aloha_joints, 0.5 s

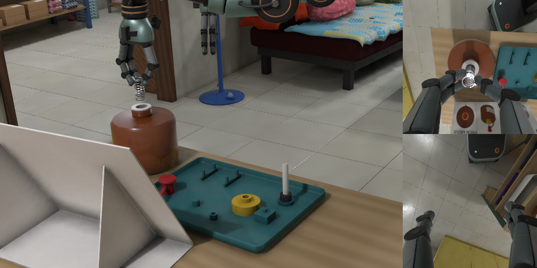R joints 15 -6 98 -7 -113 -91, 487 -203 200, 0 0 -100, 0 100 0, 126, tips 0 -75 146, 12 74 147, -12 74 147. L joints 36 -7 69 -5 -102 -27, 608 175 216, 5 -2 -100, -87 49 -5, 14, tips 0 16 145, 12 -14 146, -12 -16 146. Torso joints 931. Base. Camera 237 1530 645, 16 -91 -38, -99 -14 -7
[0.627, -0.125, 1.198, -0.084, -1.775, -0.463, 0.11, 0.000, 0.016, 0.145, 0.012, -0.014, 0.146, -0.012, -0.016, 0.146, 0.262, -0.113, 1.708, -0.118, -1.969, -1.587, 1.00, 0.000, -0.075, 0.146, 0.012, 0.074, 0.147, -0.012, 0.074, 0.147, 0.931, 0.000, 0.000, 0.000]

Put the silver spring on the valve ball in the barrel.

[0.623, -0.120, 1.179, -0.079, -1.751, -0.464, 0.00, 0.000, 0.006, 0.141, 0.012, -0.006, 0.144, -0.012, -0.008, 0.143, 0.263, -0.112, 1.707, -0.118, -1.969, -1.587, 1.00, 0.000, -0.075, 0.146, 0.012, 0.074, 0.147, -0.012, 0.074, 0.147, 0.931, 0.000, 0.000, 0.000]
